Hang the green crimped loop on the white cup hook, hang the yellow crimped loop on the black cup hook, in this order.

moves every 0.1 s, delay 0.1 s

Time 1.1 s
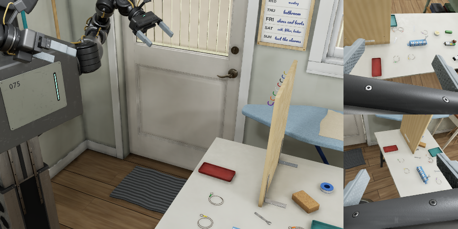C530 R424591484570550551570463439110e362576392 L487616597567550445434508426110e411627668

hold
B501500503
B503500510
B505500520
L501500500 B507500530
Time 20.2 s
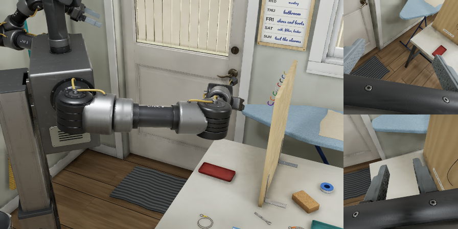C530 R564687586545556570588488453040e526635475 L415616665584550523522507403110e314627644

R485534469490482499500
R485534468489482499500
R484535468489482500500
R485534468489482500500
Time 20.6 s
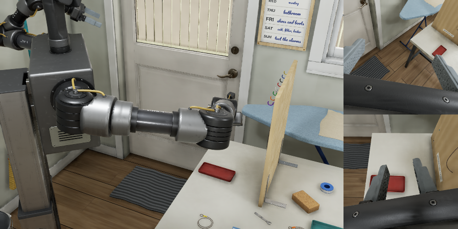C530 R558699575531564571595481476040e526636467 L415616664584550523522507403110e314627644

R485535468489482500500
R485535467489482500500
R484536466489482500500
R484535466490482500500
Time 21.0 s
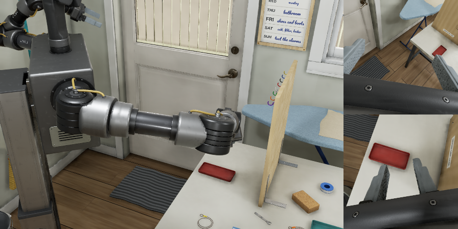C530 R552713562514574566598479503040e525637461 L415616665584550523522507403110e314627644

R484536465489482501500
R484536465489482501500
R485535465489482501500e501498505
R484536465489482501500e501501507
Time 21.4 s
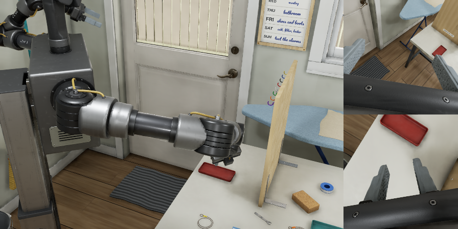C530 R546727548498583556594482530040e525638459 L415616664584550523522507403110e314627644

R485535465489483500500e501503508
R484537463489483500500
R485536463489482501500
R485535463488482501500
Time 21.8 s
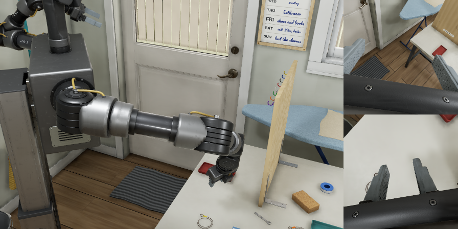C530 R539743531485591539582490557040e525639462 L415616665584550523522507403110e314627644

R486534464489483501500
R488529470491486500500
R492521478493490500500
R495511488496494500500
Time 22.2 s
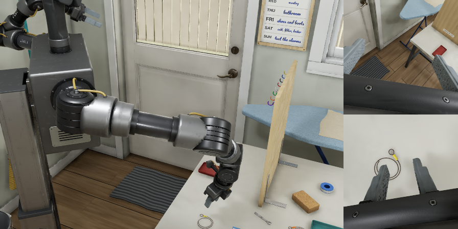C530 R535754520478595524570498572040e525642466 L415616665584550523522507403110e314627644

hold
R499501499
R500500500
hold
R499503501500500500473
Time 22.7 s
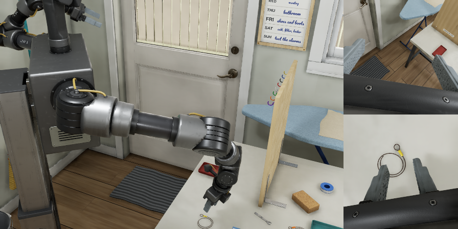C530 R534756518477595521567500574040e525643468 L415616665584550523522507403110e314627644

R497510503
R494518505
R492525508499499500500
R491527508
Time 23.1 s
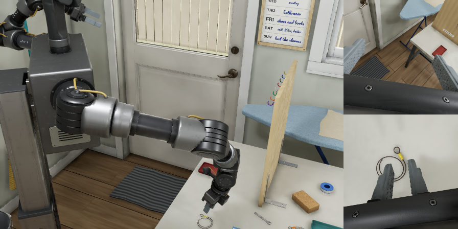C530 R532761519477595521567500574017e524646469 L415616664584550523522508403110e314627644

R493523507
R495518504
R497513502
R499509501
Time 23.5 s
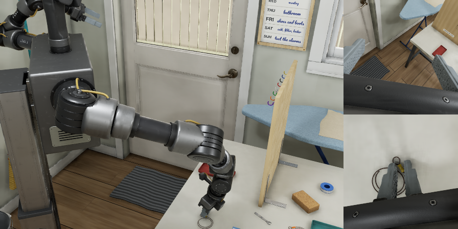C530 R530770522477595520566501575013e522654475 L415616665584550523522507403110e314627644

hold
R500502500
hold
hold
R500502500500500500487
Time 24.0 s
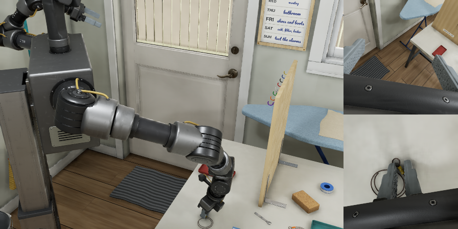C530 R530771522477595520566500575013e521656476 L415616665584550523522507403110e314627644

hold
hold
hold
R500498500
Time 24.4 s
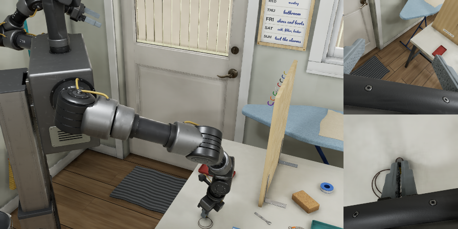C530 R530771522477595520566500575005e521656476 L415616665584550523522507403110e314627644

R500488500501501500500
R501474500501504500500
R503459499502510500500
R504450498503515500500
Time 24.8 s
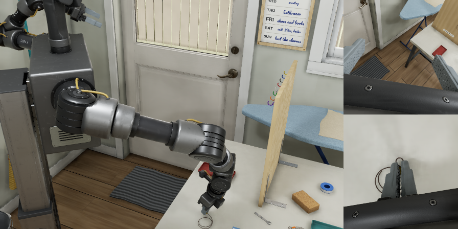C530 R530762522479595523571499570005e523649470 L415616665584550523522507403110e314627644

R504448497504518500500
R505448498504519501500
R506449498504519501500
R507449498504520500500
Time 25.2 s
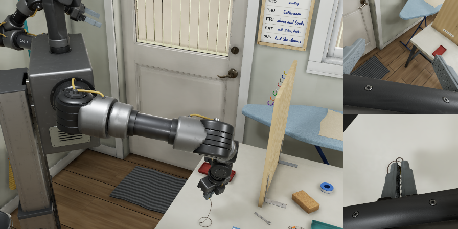C530 R532744521485594531585496553005e525639457 L415616664584550523522508403110e314627644

R507451497504520500500
R508452496505520500500
R509454494505519500500e493475470
R510456493504519500500
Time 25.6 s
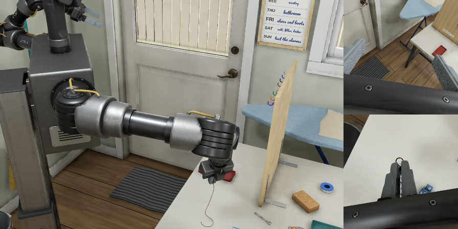C530 R535724520495592540596494527005e523629443 L415616665584550523522507403110e314627644

R511458492504519501500
R512459492504520501500
R513460491504520500500
R514461489504520500500
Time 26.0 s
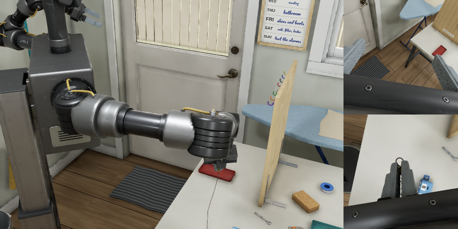C530 R539707517506589545600494499005e519620433 L415616665584550523522507403110e314627644

R515461488504520500500
R516463488504519500500
R516464488504519500500e490481487
R516465487504519500500
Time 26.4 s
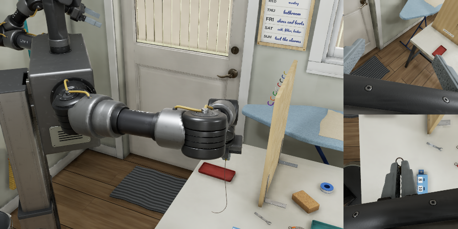C530 R545692512519587546596494472005e515613424 L415616664584550523522507403110e314627644

R516465486503520500500
R516464486503520500500
R516464486504520500500
R516465486504519499500
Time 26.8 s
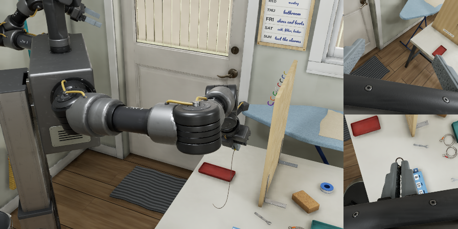C530 R552677507531584544584497447005e511606420 L415616665584550523522507403110e314627644

R516465486504519499500
R515469487503517500500
R512475490502514500500
R508484494501509500500e497488501
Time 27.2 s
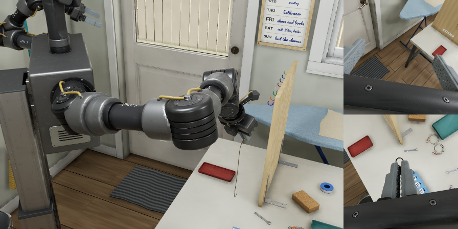C530 R558664501542582539569500427005e508601417 L415616664584550523522508403110e314627644

R504492498501505500500
R501498499
hold
hold
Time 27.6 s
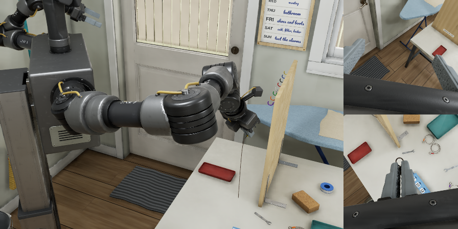C530 R559661500544582537564501423005e507598417 L415616665584550523522507403110e314627644

hold
hold
hold
hold
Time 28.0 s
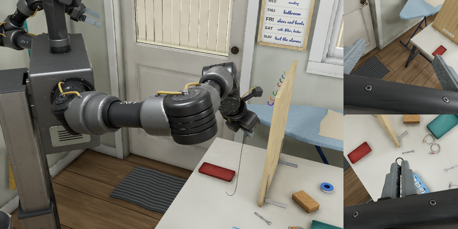C530 R559661500544581537564501423005e507598417 L415616665584550523522507403110e314627644

hold
hold
hold
hold
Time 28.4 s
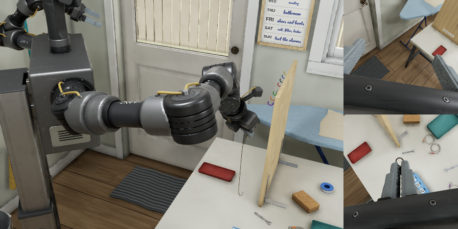C530 R559661500544581537564501423005e507598417 L415616665584550523522507403110e314627644

B500500507
B500500521
R500500501 L499500500 B501500538
L498500501 B501500551
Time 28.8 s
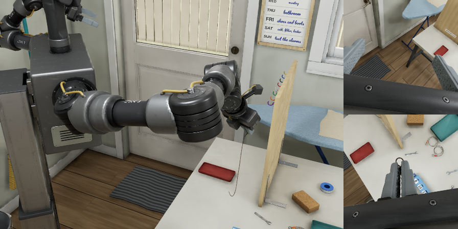C530 R560661507543581539567501426005e510598420 L409616665583550527526508404110e311627642

R500500503 B500500560
B499500564
R499499501 L498500500 B499500565
B499500561
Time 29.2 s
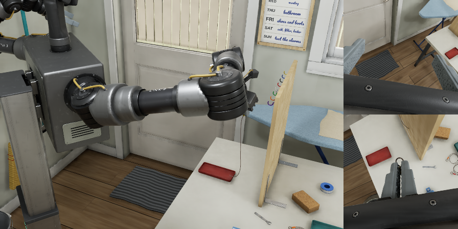C530 R561661543533582547581501442005e531598449 L380616665575550543546507411110e287627620

B499500550
B499500536
R501500499 L502500500 B499500519
R501500498 L503500500
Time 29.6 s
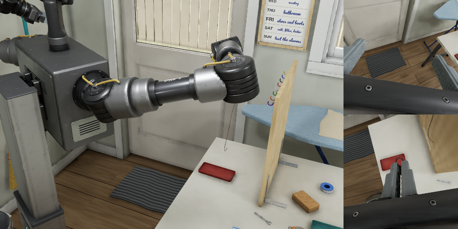C530 R558661561528582551587500451005e538598464 L364616662570550551556507417110e278627607

R501500497
hold
hold
hold
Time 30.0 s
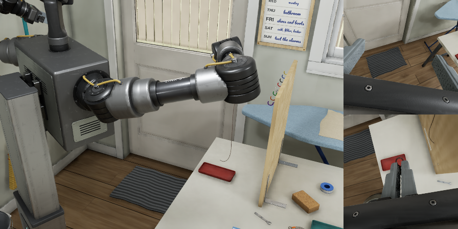C530 R558661560528581551587501451005e539598464 L364616662570550552556508417110e277627607

hold
hold
hold
hold
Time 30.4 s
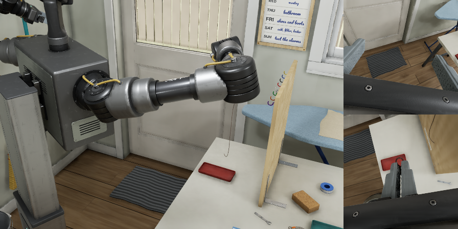C530 R558661561528582551587501451005e539598464 L364616662570550551556507417110e277627607

hold
hold
hold
hold
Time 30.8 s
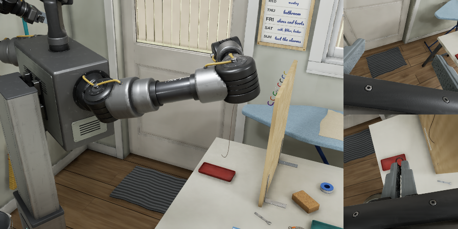C530 R558661560528581551587501451005e539598464 L364616662570550551556507417110e277627607

hold
hold
R506498505500503500500
R514496512501507499500
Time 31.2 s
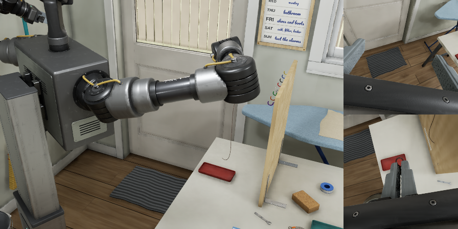C530 R558661560528581551587501451005e539598464 L364616662570550551556508417110e277627607

R524493521501512499500
R531492527501515498500
R535490531501517498500
R536490531501518498500
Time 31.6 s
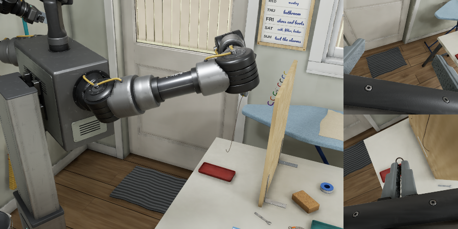C530 R570658571539580545576500435005e540595479 L364616662570550552556508417110e277627607

R536490530501518498500e497490550
R536489530501518497500
R536488530502519497500
R535489530501519497500
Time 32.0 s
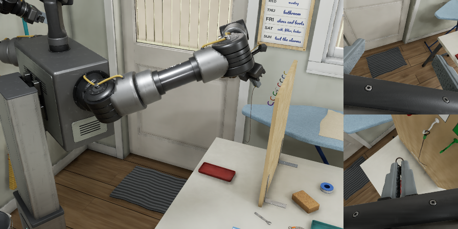C530 R584654583551579535557500418005e538592499 L364616662570550552556508417110e277627607

R535490530501518497500
R533491528501517497500
R526493522501513498500
R518494515501509498500
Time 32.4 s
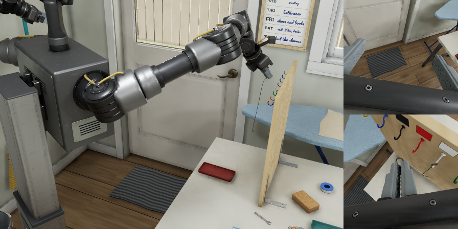C530 R596651593559577525539500408005e534593517 L364616662570550552556508417110e277627607

R510496507501505498500
hold
hold
hold
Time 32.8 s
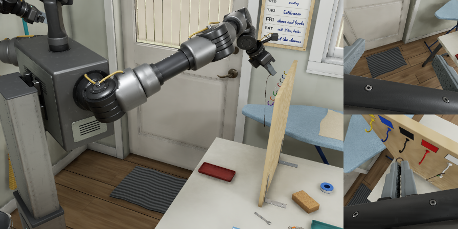C530 R599649596561576522533500406005e530594526 L364616662570550551556507417110e277627607

hold
hold
hold
hold
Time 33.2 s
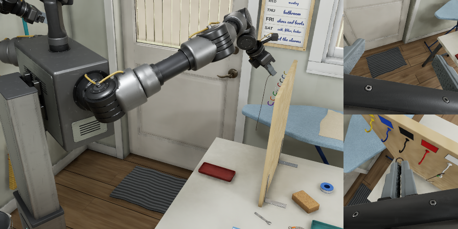C530 R599649596561576522534500406005e530594526 L364616662570550551556507417110e277627607

hold
hold
hold
hold
